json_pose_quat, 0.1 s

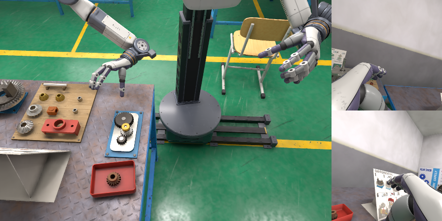R 407 -451 947, 74 -33 -58, 26 -66 71, 96, tips 15 -12 123, 21 106 124, 4 106 125, -13 107 122, -28 103 103. L 603 -5 1184, 9 -89 -44, -93 8 -36, 96, tips 15 12 123, 21 -106 124, 4 -106 125, -13 -107 122, -28 -104 102. Base. Camera 1004 -337 1547, -62 10 -78, 15 99 0
{"right": {"position": [0.407, -0.451, 0.947], "rotation": [0.307, 0.845, 0.275, 0.341], "gripper": 0.096, "thumb": [0.015, -0.012, 0.123], "index": [0.021, 0.106, 0.124], "middle": [0.004, 0.106, 0.125], "ring": [-0.013, 0.107, 0.122], "little": [-0.028, 0.103, 0.103]}, "left": {"position": [0.603, -0.005, 1.184], "rotation": [0.265, 0.502, -0.685, 0.457], "gripper": 0.096, "thumb": [0.015, 0.012, 0.123], "index": [0.021, -0.106, 0.124], "middle": [0.004, -0.106, 0.125], "ring": [-0.013, -0.107, 0.122], "little": [-0.028, -0.104, 0.102]}, "base": [0.000, 0.000, 0.000]}

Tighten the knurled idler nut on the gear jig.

{"done": true}
